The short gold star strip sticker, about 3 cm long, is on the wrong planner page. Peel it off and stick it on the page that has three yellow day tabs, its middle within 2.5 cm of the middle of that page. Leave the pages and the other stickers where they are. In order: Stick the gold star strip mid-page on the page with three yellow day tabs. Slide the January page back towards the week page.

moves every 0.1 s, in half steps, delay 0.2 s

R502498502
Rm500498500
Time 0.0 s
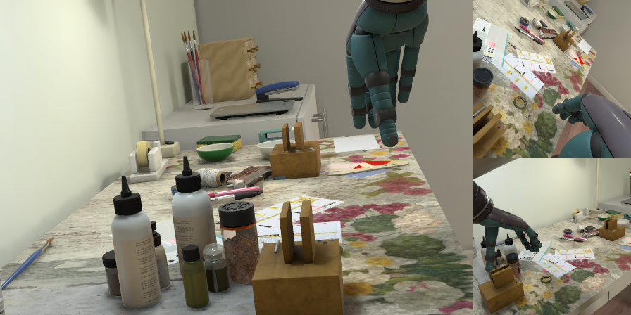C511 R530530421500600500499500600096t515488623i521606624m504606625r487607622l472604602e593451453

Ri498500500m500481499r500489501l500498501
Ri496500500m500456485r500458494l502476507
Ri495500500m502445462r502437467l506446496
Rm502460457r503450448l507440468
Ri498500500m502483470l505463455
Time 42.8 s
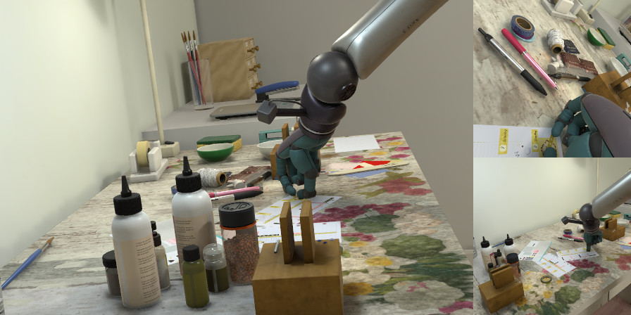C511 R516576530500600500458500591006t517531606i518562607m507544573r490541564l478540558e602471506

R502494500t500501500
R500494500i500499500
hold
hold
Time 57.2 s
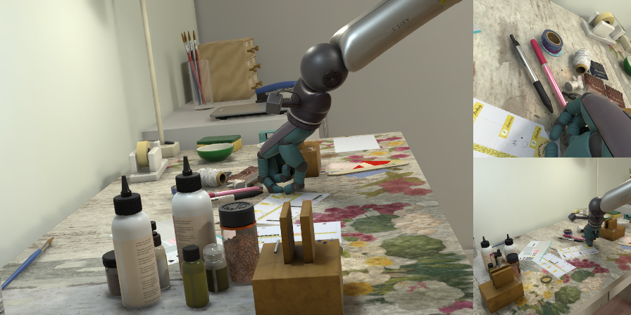C511 R511576537506600494429509570000t518537606i519556607m506544572r490541564l479540557e608479516

Rt500498501i500502501r500499501
Rt500498501
Rl501499500
hold
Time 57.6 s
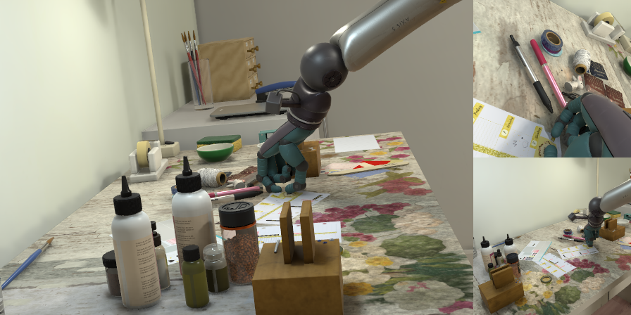C511 R511576537506600494429509570004t518534606i518561607m506544574r490541566l478540559e608479516

hold
R502494500
R502490500
R502488498t500500499
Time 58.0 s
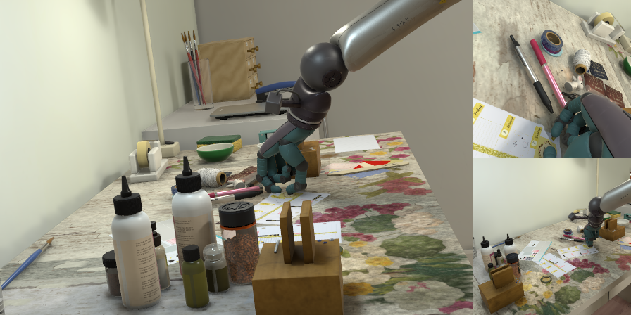C511 R511576536506600494429509570005t518532607i518561608m506544574r490540566l479539559e608479516

R502488498
Rt499501500
Rt499501500
hold
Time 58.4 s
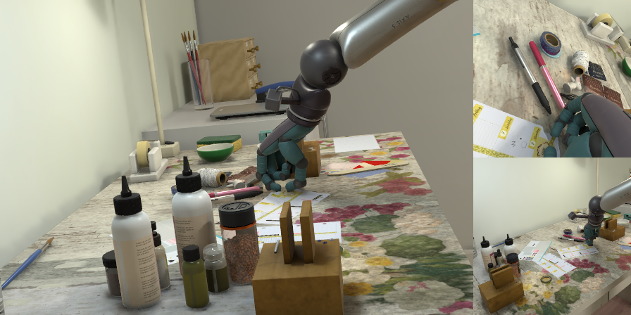C511 R511574537506600494429509570005t518532606i518561608m506544574r490540566l479539559e608478516

hold
R502484496500496500500
R501470488500492500500
R500452466500484500500
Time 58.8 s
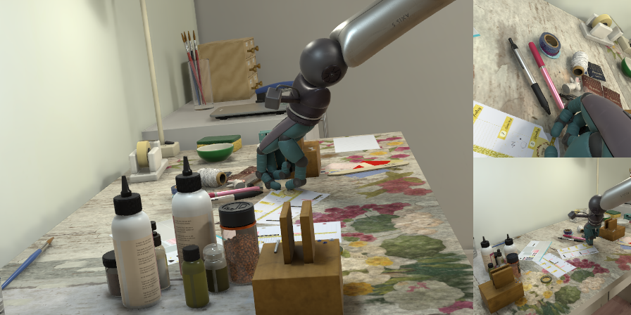C511 R511574537506600494429509570004t517533606i518561608m506544574r490540566l479539559e608478516

R498442440500478500500t501500500
R494444410500472500500
R494456388500468500500
R491470374500466498500
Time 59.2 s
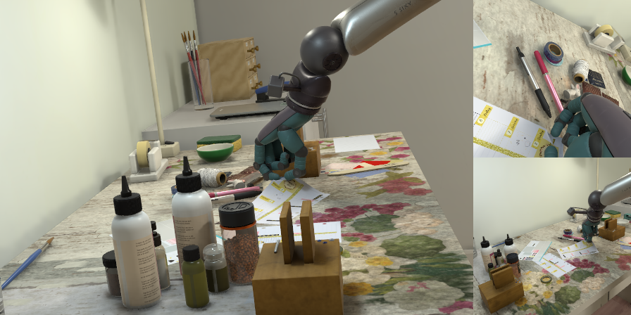C511 R511568532507600494424509564004t517533606i518561608m506544574r490540566l479539559e610474516

R493482368500464498500e486476473
R492492366498464498500e478484470
R492498366498464500500e476490470
R492508366498466500500
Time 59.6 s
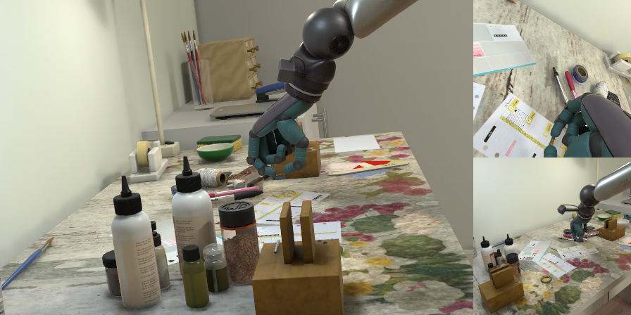C511 R509563514508600496414509549004t518533606i518561608m506544574r490540566l479539559e610468513

R493514370500466500500
R494522382500468500500
R495526398500472500500
R497528426500478500500
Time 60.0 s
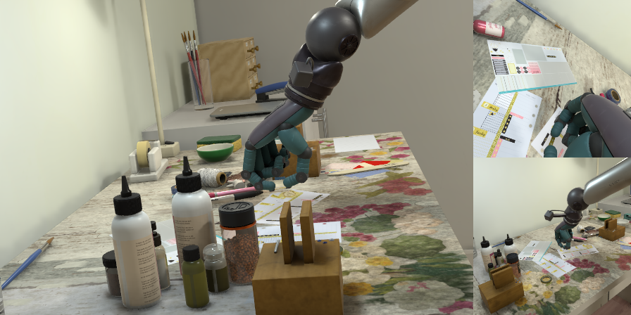C511 R508563493509600497406510531004t518533606i518561608m506544574r490540566l479539559e606467508

R499526452500484500500
R500518476
hold
hold
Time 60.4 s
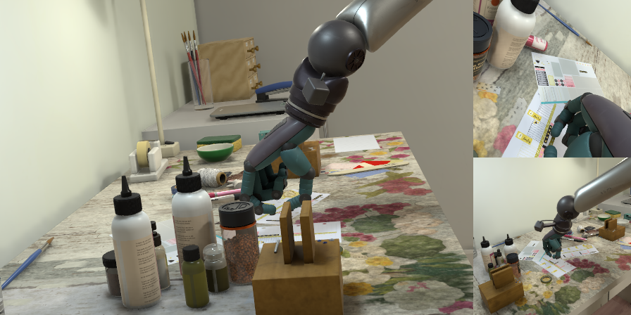C511 R507567480510599498402510519004t518533606i518561608m506544574r490540566l479539559e602469505

hold
Rt500500501
Rt499500501
R500502498t500501500i500498499
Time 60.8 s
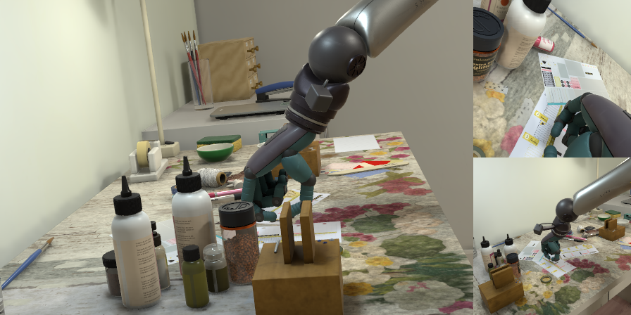C511 R507569478510599499402510516004t518533606i518561608m506544574r490540566l479539559e601470504

R500510500t500503498i500496498m500500499r500501498l500501499
R500518500t501506497i501494497m500500497r500500497l500500497
R502524500i501495498r500500497l501500497
R502526498t500502499i500498500m500500497r500500497l501500497
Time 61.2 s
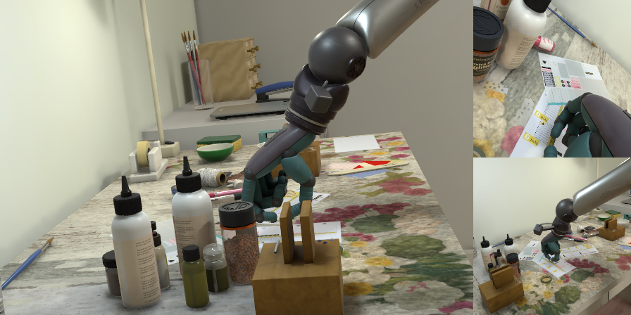C511 R507570478510599499402510516002t517534606i518559607m506544574r490540566l479539559e601471504

R502522498m500500497r500500497
R502518500500500500500t500501500m500500497l500501498
R502512500i500499500m500500497r500501498
R502508500t500502500
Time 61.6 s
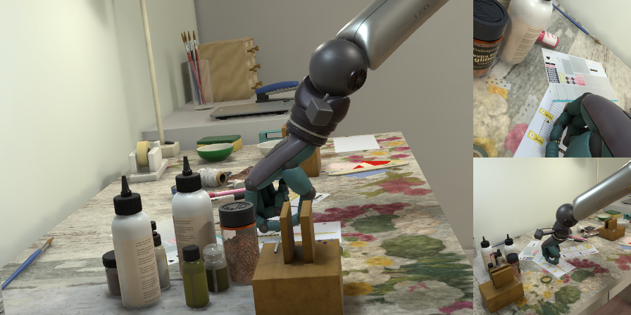C511 R506574478510599499402510516000t518538605i519555606m507544570r490540562l479539555e600473504

R502506498i500498500
Rm500501499r499501499l500501499
hold
Ri500500501
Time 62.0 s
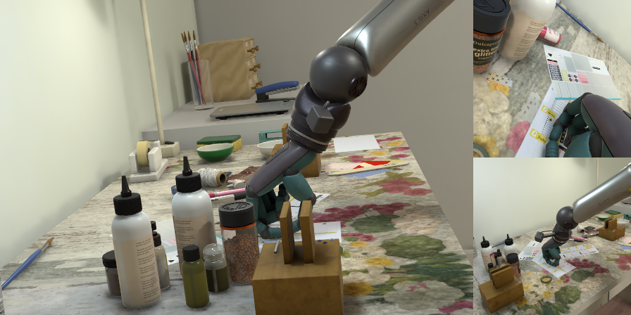C511 R507576478510599498402510517000t518539605i519554606m507544567r490541560l479540554e599474504

Rm500500501r500500501l500499501
Rt500500501i500501501m500499502r500500502l501499502
Rm500499503l501499502
Rm500500503r500500502l501499502
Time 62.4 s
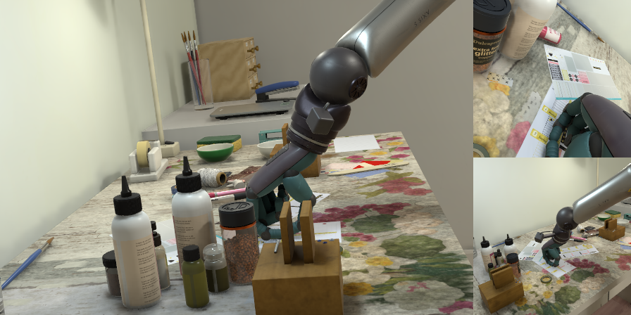C511 R506576478510599498402510517000t518539605i519553606m507544566r490541559l478541554e599474504

Rm500500503r500500502l500499502
hold
R502502498t500499500m500500502r500500502l500500502
R502504498
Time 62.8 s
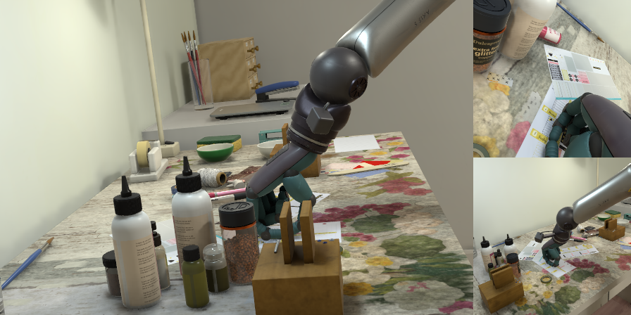C511 R507576478510599498402510517000t518539606i519554607m507544571r490541563l479539557e599474504

hold
Rm499500501
hold
hold
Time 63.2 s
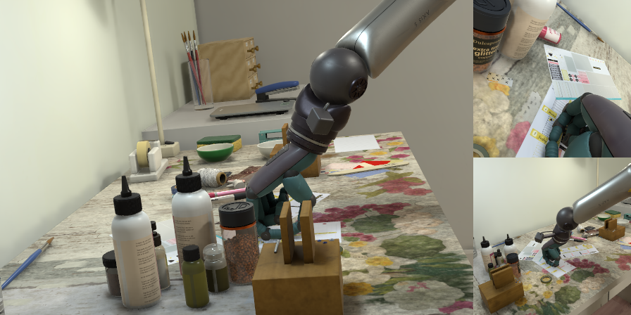C511 R506576478510600498402510517000t518539606i519553606m507544572r490541564l478539558e599475504

Rm500500501
Rr500499501
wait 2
R504502498i499502502
R506502498t500498501i499504502l500500501
R508502497t500496501i499506502m500500501r500500501
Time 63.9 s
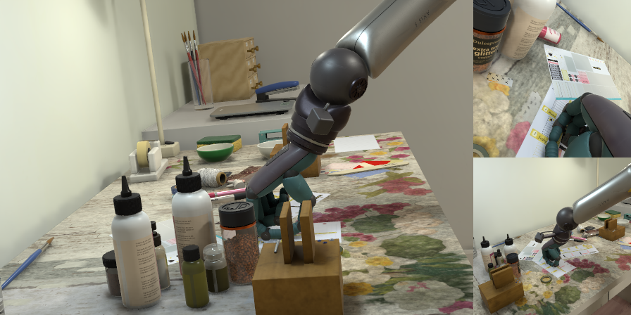C511 R506576478510600498402510517000t518539606i519553606m506543573r490540565l478539558e599475504

R510502497t500494501i499508502
R510502497t500493501i499508502
R510502497t499495500i498510502
R510502497i498510502
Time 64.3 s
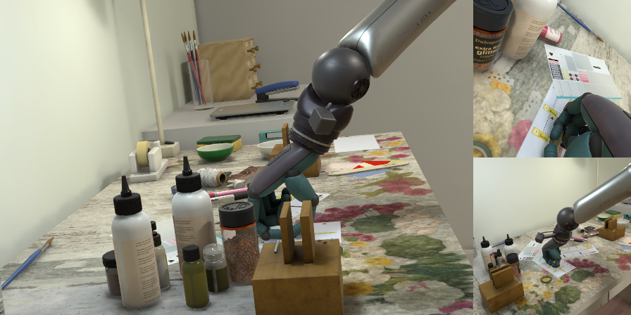C511 R507576478510600498402510517000t518536607i519556606m506543574r490540566l478539559e599474504

R510502499i498510503
Rt500499500
R504502500i498507504
hold
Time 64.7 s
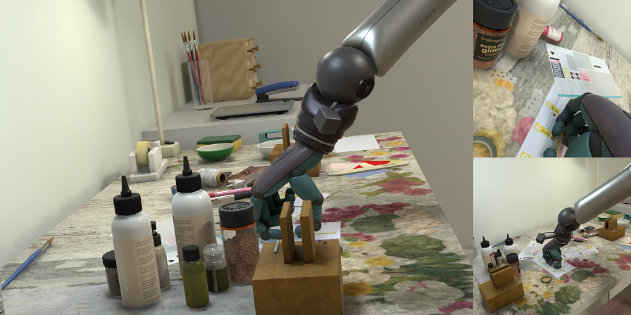C511 R509576477510600498402510516008t517531607i518563606m506543574r490540566l478539559e600473504

hold
hold
R502498502
R504490502i498506504
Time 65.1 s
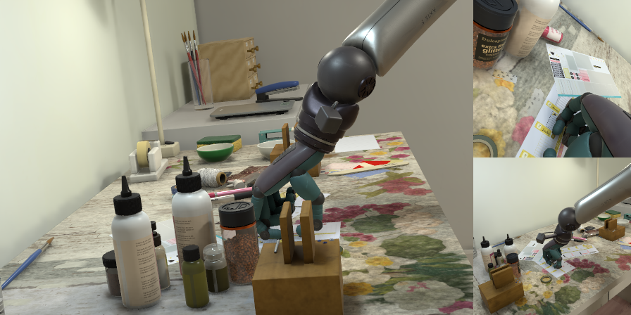C511 R509576477509600498402510516009t517530607i518564607m506543574r490540566l478539559e600473504

R504478502
R506468500
R506456498i500498500
R508448497i501495498
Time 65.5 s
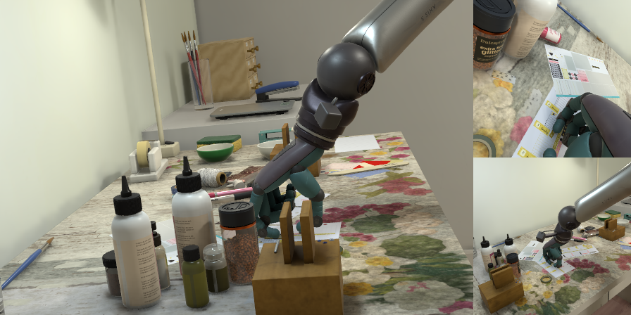C511 R509574478510599498402510517011t517530607i517569611m506543574r490540566l478539559e600472504

R508452499i501495497
R508460497
R506474498i500498499
hold
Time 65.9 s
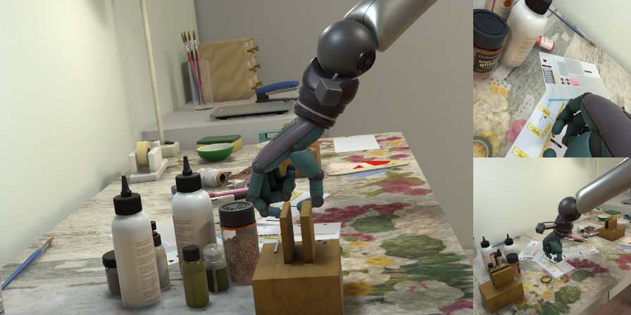C511 R510568477510599498402510517010t517530607i517565609m506543574r490540566l478539559e603468505

hold
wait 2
Rt501499501i500501502
Rt501494508i498509510
Rt501478517i497525517
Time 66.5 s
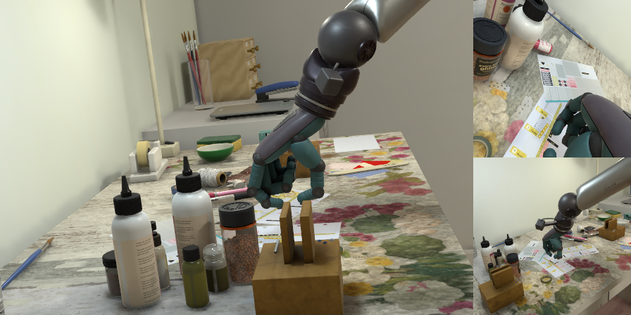C511 R510565477510599498402510516009t517530607i518564608m506543574r490540566l478539559e604466506

Rt501466515i498533513
Rt498467507i500526504
Rt498479500
Rt497491499i501507499
